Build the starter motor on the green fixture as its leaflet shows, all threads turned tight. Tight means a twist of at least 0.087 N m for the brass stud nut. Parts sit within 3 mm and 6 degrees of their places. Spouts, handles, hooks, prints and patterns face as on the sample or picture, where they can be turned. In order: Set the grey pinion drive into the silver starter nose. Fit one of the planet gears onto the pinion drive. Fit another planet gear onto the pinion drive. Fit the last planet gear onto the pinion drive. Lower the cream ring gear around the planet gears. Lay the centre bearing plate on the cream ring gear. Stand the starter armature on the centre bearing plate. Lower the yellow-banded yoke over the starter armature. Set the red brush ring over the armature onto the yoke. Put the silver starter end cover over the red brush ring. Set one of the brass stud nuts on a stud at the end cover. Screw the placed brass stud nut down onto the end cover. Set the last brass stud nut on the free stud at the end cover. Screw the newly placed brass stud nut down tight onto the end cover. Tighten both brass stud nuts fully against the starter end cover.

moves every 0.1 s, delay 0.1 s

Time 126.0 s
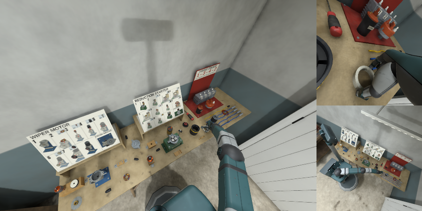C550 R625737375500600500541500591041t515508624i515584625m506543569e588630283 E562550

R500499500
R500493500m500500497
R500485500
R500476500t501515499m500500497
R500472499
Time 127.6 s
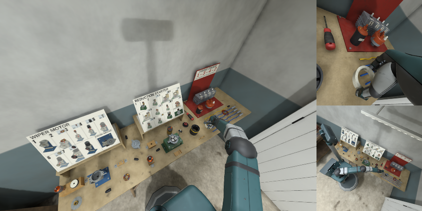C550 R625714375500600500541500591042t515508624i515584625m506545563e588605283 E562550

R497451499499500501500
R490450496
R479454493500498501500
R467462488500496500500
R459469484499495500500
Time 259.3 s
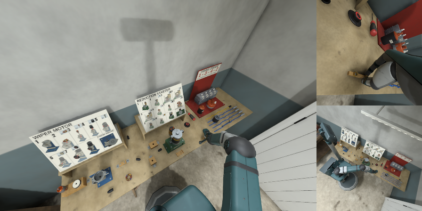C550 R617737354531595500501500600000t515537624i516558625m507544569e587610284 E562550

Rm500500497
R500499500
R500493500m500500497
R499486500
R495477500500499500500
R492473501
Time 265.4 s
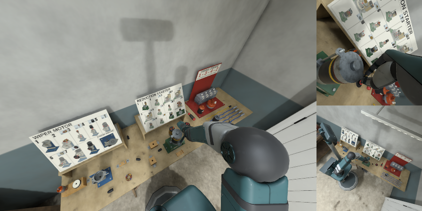C550 R552684342529595514459499591000t515537624i516558625m507544565e552557266 E562550

hold
Rt500503499i500498499
Rt500501500i500500501
Rt500498500i500502500
Rt500498500i500502500
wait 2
Rt500498500m500500502
hold
R500500499500499499500t500498500m500500507
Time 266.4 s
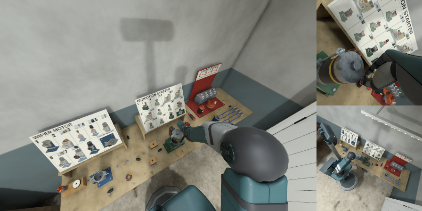C550 R552684342529595514459499591004t515534624i516561625m507544567e552557266 E562550

R500500499501496497500
R500499500502495496500t500499500
R502499500502495495500m499500502
R504499502m499500502
R507498503
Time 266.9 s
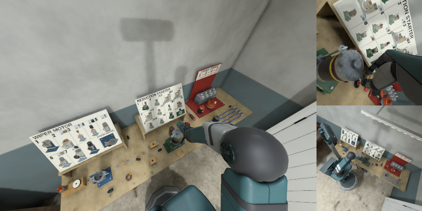C550 R553683342533592518453500588005t515532624i516561625m506543573e552557266 E562550

R506498506m500500501
R503499510
R498500509
R494501502500499500500
R493500496500498500500
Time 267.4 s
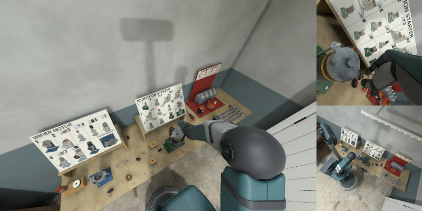C550 R553683345534592518453500588005t515532624i516561625m506543574e553558266 E562550

R494499493
R494499495500499500500
R493500497500498500500t503501500
R492501500t504502500
R493501502t504504499
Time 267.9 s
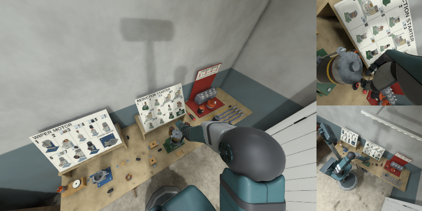C550 R550683344534592519451500587009t514528625i516561625m506543574e551557266 E562550

R495500500500499500500t503506499
R495499492t502508499
R498499486
R503499483t500504499
R507500488500501500500t499499500
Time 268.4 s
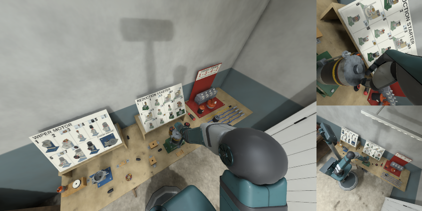C550 R549683339534592520450500586003t517535624i516561625m506543574e551555264 E562550

R509501496500502500500
R508501503500502500500t499497500
R507501506500502500500
R508500505i499501500
R510500504500502500500
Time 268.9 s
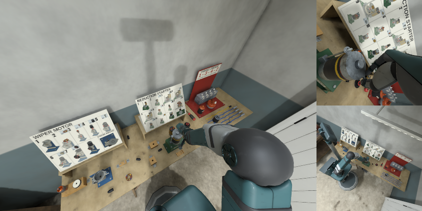C550 R552683339534592519452500588006t516532624i516563625m506543574e553555264 E562550

R509501500i499499500
R508502496499502500500
R507502499i500495499
R506501507i501492499
R503501513i501491498
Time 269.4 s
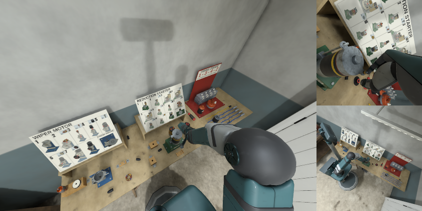C550 R555683341534592517454500589007t516532624i515564626m506543574e553556265 E562550

R498500516i500493499
R494500512500499500500i500500499
R491500503500498500500i500503500
R492500496
R493500494501499500500
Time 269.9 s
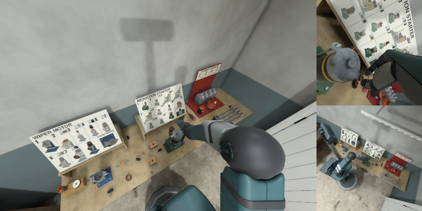C550 R552683345534592518452500588006t514531624i516561625m506544574e552557266 E562550

R493500495501499500500
R493500497500498500500t502502500
R493500500t502504500
R494500503t503505500
R495500500500499500500t503506500
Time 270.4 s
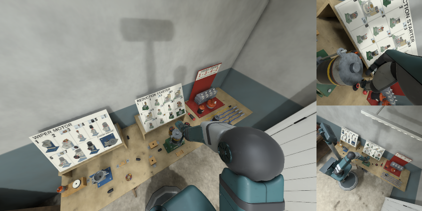C550 R549683344533592519451500587011t514527625i516561625m506544574e551557266 E562550

R495499492t503509499
R497499486t502509498
R502499483t501504499
R507500487500501500500t500499500
R510501496500502500500t499497500
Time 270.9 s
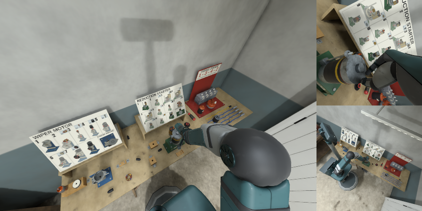C550 R549683338534592519450500587003t516535624i516561625m506544574e551555264 E562550

R509502504500502500500
R507501506
R508500506500502500500
R510500504i498502501
R510501500500502500500
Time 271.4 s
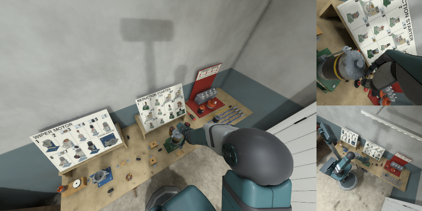C550 R553683340534592519453500588007t516532624i516565626m506544574e553555264 E562550

R508502496i499497500
R507502499i500495499
R507501507499501500500i500492499
R504501513i501491498
R498500516
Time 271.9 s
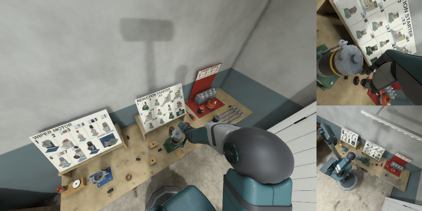C550 R555683342534592517454500589005t515532624i515561626m506543574e554557265 E562550

R493500512500498500500i500500499
R491501503i500502500
R492500497500498500500
R493500494
R493500495501499500500
